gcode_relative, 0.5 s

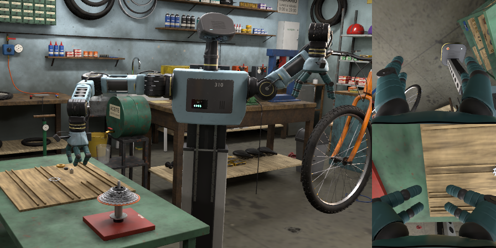R 352 -496 135, 1 1 -100, -82 -57 -1, 38, tips 19 -27 111, 19 27 111, -19 27 111, -19 -27 111. L 352 368 444, 0 0 -100, 0 -100 0, 112, tips 19 66 131, 19 -66 131, -19 -66 131, -19 66 131. Base. Camera 1946 -57 595, -98 -2 -17, -3 100 4

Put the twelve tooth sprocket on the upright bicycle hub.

T1 G91 G1 X-83.4 Y-71.0 Z-34.9 A0.1 B-0.1 C0.9 S38.0
T2 G91 G1 X0.1 Y-0.4 Z0.0
